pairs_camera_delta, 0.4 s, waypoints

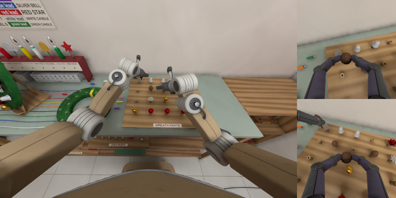R 92 -72 589, -16 -8 98, 97 -17 14, 22, tips 0 -20 145, 0 19 146. L -48 -157 662, 16 -9 98, 98 17 -14, 22, tips 0 19 145, 0 -20 146. Base. Head 0 50. Camera 541, 0 -64 -77

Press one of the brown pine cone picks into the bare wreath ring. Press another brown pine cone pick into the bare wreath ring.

R: position x=+3 y=+0 z=-1 grip=-15 thumb thumb_x=+0 thumb_y=+32 thumb_z=-17 index index_x=+0 index_y=-46 index_z=-30 | L: position x=+3 y=+0 z=-1 rotation rx=+0.0 ry=+0.2 rz=+0.0 grip=-14 thumb thumb_x=+0 thumb_y=-32 thumb_z=-17 index index_x=+0 index_y=+45 index_z=-30 | base forward=+2 left=+6 turn_left=+0.6 | head pan=+0.5 tilt=-0.2
